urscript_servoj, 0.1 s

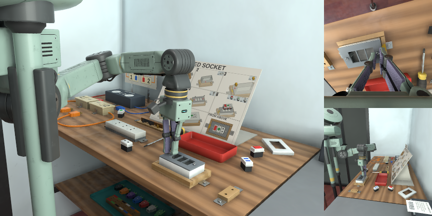R joints -9 97 76 127 76 97 97, 435 -302 61, 0 0 -100, 59 80 0, 8. Torso joints 584. Base. Camera -281 -521 384, 91 33 -27, 35 -94 4
servoj([-0.1609, 1.6920, 1.3239, 2.2224, 1.3203, 1.6948, 1.6864])
rq_move(239)
set_torso([0.584])
set_base([0.000, 0.000, 0.0000])

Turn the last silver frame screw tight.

servoj([-0.1507, 1.6846, 1.3185, 2.2202, 1.3227, 1.7021, 2.2042])
rq_move(244)
